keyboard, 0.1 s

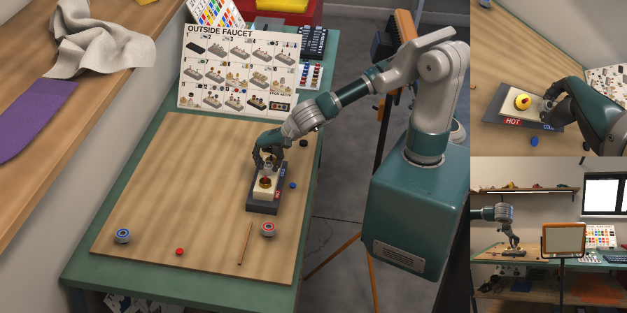R 94 1050 1341, 1 100 2, -89 0 45, 24, tips 15 26 125, 24 65 125, 7 65 125, -10 40 66, -21 39 59. Base. Camera 1152, 0 60 80, 100 0 0

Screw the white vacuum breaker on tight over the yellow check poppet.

> x1 middle -1 2 0
